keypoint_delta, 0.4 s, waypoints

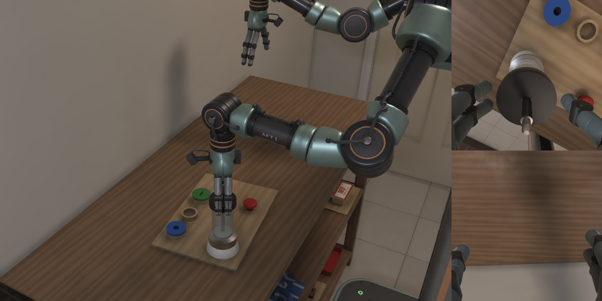R 104 621 1557, 0 100 0, -47 0 -88, 126, tips 0 -75 146, 12 74 147, -12 74 147. L -6 755 966, 0 100 0, -3 0 100, 77, tips 0 48 145, 12 -46 146, -12 -46 146. Base. Camera 928, 0 54 84, 100 0 0

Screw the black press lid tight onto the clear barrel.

R500500500 L499500499443501465558501538t500493500i500507500m500507500 B500500500
